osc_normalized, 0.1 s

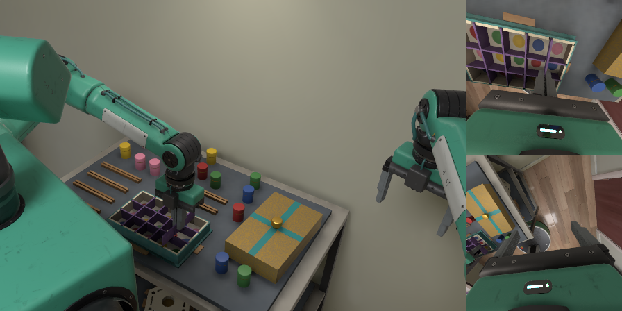R 646 -302 315, 0 0 -100, 0 -100 0, 110. L 471 155 76, -7 -1 -100, 22 -97 0, 2. Base. Camera -39 -472 858, 61 55 -58, 70 -72 5

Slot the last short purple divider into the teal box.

[0.000, 0.000, 0.000, 0.000, 0.000, 0.000, -1.00, -0.007, 0.001, -0.013, 0.008, -0.039, 0.001, 0.99, 0.000, 0.000, 0.000]
